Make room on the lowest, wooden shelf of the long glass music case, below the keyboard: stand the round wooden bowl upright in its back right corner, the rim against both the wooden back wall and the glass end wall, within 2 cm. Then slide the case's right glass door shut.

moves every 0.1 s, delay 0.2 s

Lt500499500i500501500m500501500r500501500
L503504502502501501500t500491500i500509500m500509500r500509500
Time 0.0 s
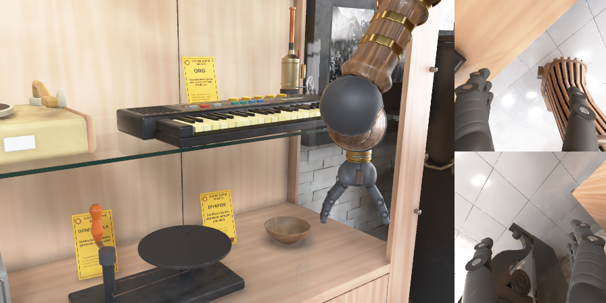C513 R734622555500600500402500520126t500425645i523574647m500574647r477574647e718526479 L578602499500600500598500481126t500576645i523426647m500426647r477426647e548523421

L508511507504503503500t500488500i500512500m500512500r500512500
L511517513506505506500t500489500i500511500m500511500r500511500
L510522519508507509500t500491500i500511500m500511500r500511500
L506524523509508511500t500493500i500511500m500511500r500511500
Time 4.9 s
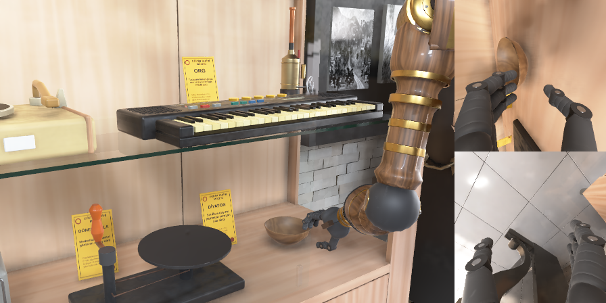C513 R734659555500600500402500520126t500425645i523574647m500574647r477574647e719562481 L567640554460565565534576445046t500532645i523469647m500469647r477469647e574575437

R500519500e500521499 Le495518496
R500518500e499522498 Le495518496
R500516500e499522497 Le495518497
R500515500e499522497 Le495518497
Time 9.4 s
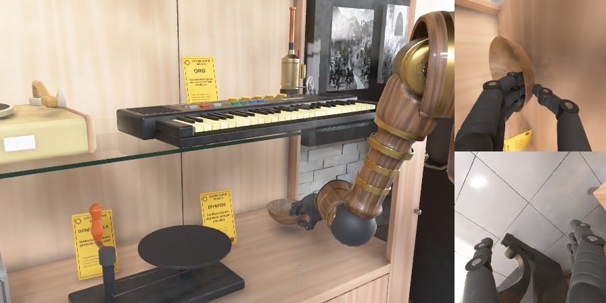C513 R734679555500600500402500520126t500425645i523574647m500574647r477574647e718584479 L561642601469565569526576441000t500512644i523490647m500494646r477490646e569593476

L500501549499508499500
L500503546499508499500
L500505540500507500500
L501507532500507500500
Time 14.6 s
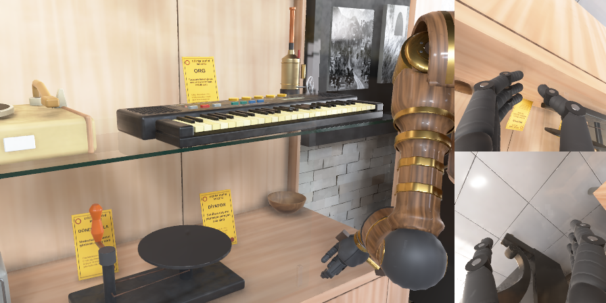C513 R734679555500600500402500520126t500425645i523574647m500574647r477574647e718584479 L566646508455576547441514420025t500522645i523479646m500480647r477480647e571577399

L485498472495503507500
L491499484
L497499495
L500499500500500501500
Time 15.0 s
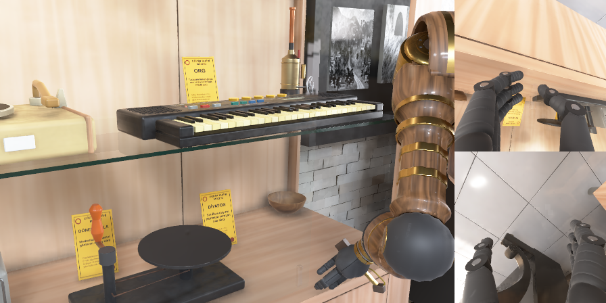C513 R734679555500600500402500520126t500425645i523574647m500574647r477574647e718584479 L559645493449575543436500423025t500522645i523479646m500480647r477480647e567569392

hold
hold
L491499488498501503500t500504500i500496500m500495500r500495500
L481498476495503507500t500513500i500487500m500487500r500487500
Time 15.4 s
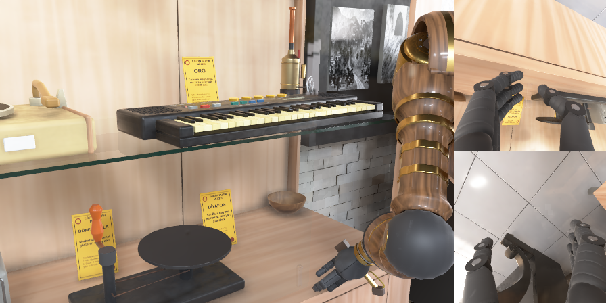C513 R734679555500600500402500520126t500425645i523574647m500574647r477574647e718584479 L559645493448574543436500423025t500522645i523479646m500480647r477480647e568569392

L471497471494504510500t500521500i500480500m500480500r500480500
L464496470493504512500t500526500i500476500m500476500r500476500
L460496477492504513500t500527500i500473500m500473500r500473500
L459496488493504512500t500528500i500476500m500472500r500472500
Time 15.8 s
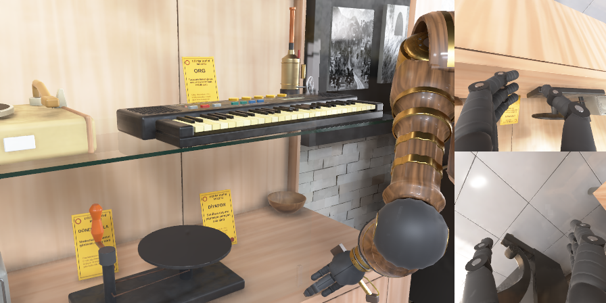C513 R734679555500600500402500520126t500425645i523574647m500574647r477574647e718584479 L549644483442571540433486427052t500535645i523465647m500465647r477465647e556559388

L468497501496502509500t500527500i500474499m500474499r500474499
L480498510498500505500i500482500m500483499r500483499
L491499512t500510500m500491499r500491499
L498499511t500506499i500496500
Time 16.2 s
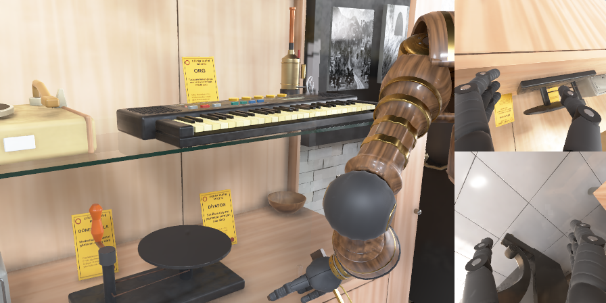C513 R734679555500600500402500520126t500425645i523574647m500574647r477574647e719584479 L532643480433564537433470432123t500570646i523430647m500429647r477429647e542555395

L504499508m500499500r500499500
L508500507500501500500
L511501509500501499500
L514501511500501497500r500499500
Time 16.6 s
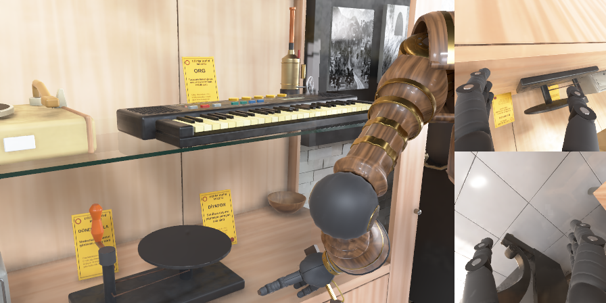C513 R734679555500600500402500520126t500425645i523574647m500574647r477574647e718584479 L533642483433564537433469432126t500575645i523426647m500426646r477427647e543558397

L518500515500502495500
L522500519500503494500r500487496
L529501525500504493500r500482493
R500500500 L535502529500504491500r500479492
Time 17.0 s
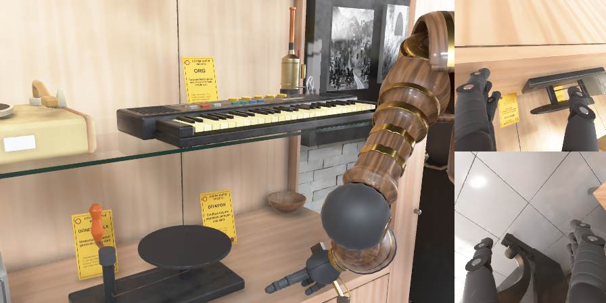C513 R734679555500600500402500520126t500425645i523574647m500574647r477574647e718584479 L541643489438568538430473434126t500576645i523426647m500426646r477440651e547562397

L537502531499504491500r500476490
L537502532499505491500r500475490
L538502531500505490500r500476490
L538501530500504490500r500479490
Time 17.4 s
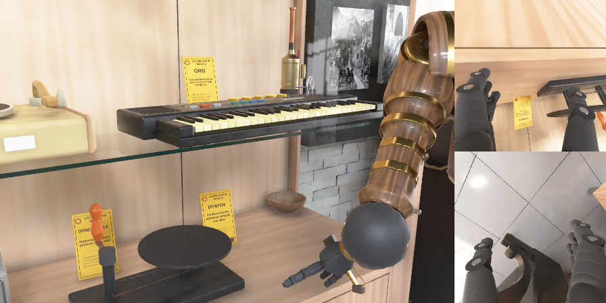C513 R734679555500600500402500520126t500425645i523574647m500574647r477574647e718584479 L556644501450576540423481439126t500576645i523426647m500426647r477432648e559573400

L538501529500503491500r500481490
L539501529500504490500
L539501529500504490500
L538501529500504490500r500485492
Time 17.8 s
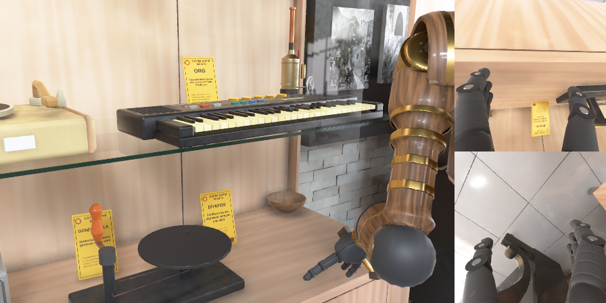C513 R734679555500600500402500520126t500425645i523574647m500574647r477574647e718584479 L572646513462583541418491443126t500576645i523426647m500426647r477425646e573583407

L535501526500503491500r500486493
L530501521500502492500
L525501517500502493500r500489495
L520501515500502495500r500491496
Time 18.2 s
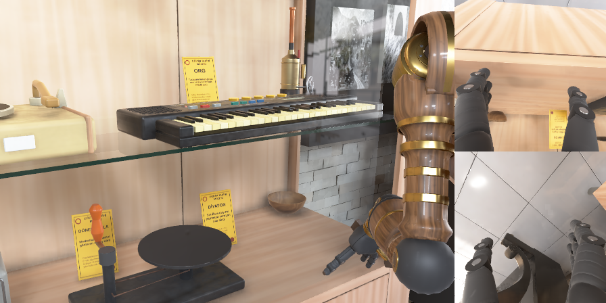C513 R733679555500600500402500520126t500425645i523574647m500574647r477574647e718584479 L585647523473587542416500446126t500576645i523426647m500426647r477421644e585590416

L516500512500502496500r500493497
L514500509500502496500r500495497
L511500507500501497500r500496497
L508500505500501498500r500495497
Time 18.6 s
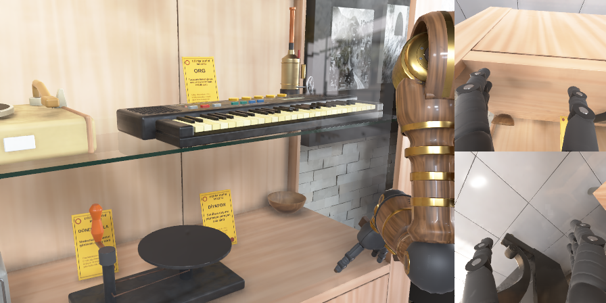C513 R734679555500600500402500520126t500425645i523574647m500574647r477574647e718584479 L594648529481589542415506448126t500576645i523426647m500426647r477421645e590593420

L507500504r500495497
L506500504500500499500r500494497
L506500504r500494497
L505500504
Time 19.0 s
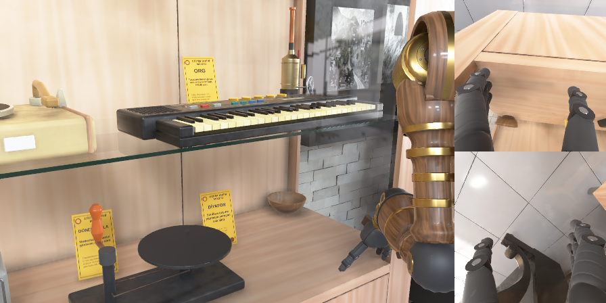C513 R733679555500600500402500520126t500425645i523574647m500574647r477574647e718584479 L596648531483589542415508448126t500576645i523426647m500426647r477425646e592593422

hold
Lr500489496
Lr500488495
Lr500487495
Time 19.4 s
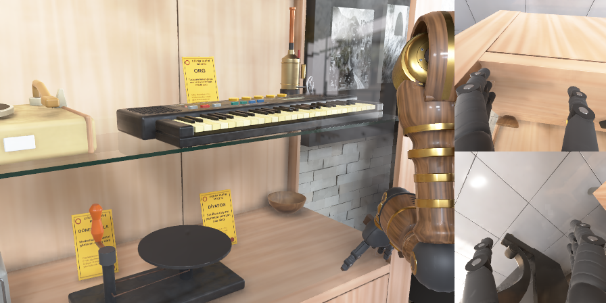C513 R734679555500600500402500520126t500425645i523574647m500574647r477574647e718584479 L598648531483589542415508448126t500576645i523426647m500426647r477430648e593593422

L501500500r500486494
L498499493
L494497484r500485494
L491493474r500489495
L489490467r500501500
L488487464r500508504
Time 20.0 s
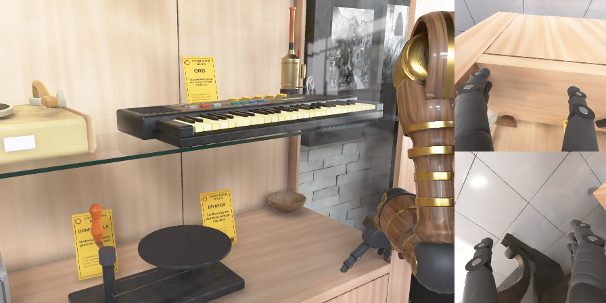C513 R734679555500600500402500520126t500425645i523574647m500574647r477574647e718584479 L595645523483589542415508448126t500576645i523426647m500426647r477415642e591591416

L489486464r500509504
L491488470r500507503
L493490477
L496494488
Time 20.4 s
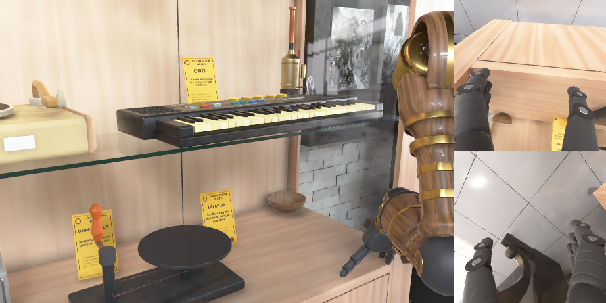C513 R734679555500600500402500520126t500425645i523574647m500574647r477574647e718584479 L591640510483589542415508448126t500576645i523426647m500426647r477424646e586582401

L498498496
hold
hold
hold
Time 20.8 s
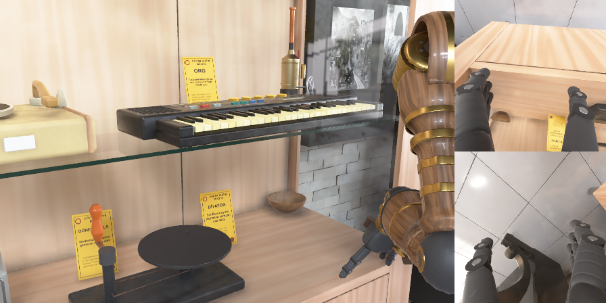C513 R734679555500600500402500520126t500425645i523574647m500574647r477574647e718584479 L589639506483589542415508448126t500576645i523426647m500426647r477426647e584579398

hold
hold
hold
hold
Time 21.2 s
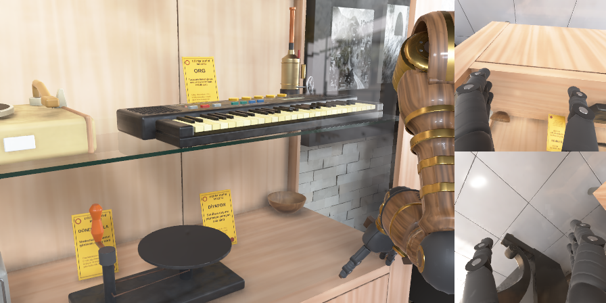C513 R734679555500600500402500520126t500425645i523574647m500574647r477574647e718584479 L589639506483589542415508448126t500576645i523426647m500426647r477426647e584579398

hold
hold
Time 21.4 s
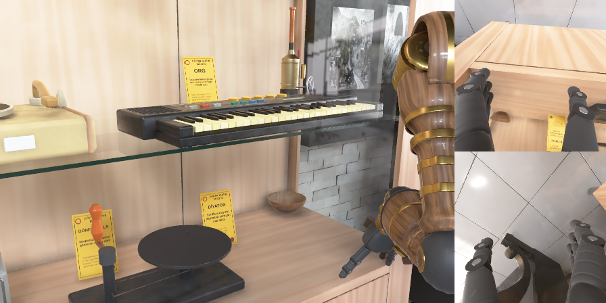C513 R734679555500600500402500520126t500425645i523574647m500574647r477574647e718584479 L589639506483589542415508448126t500576645i523426647m500426647r477426647e584579398

hold
hold
L500500500
done
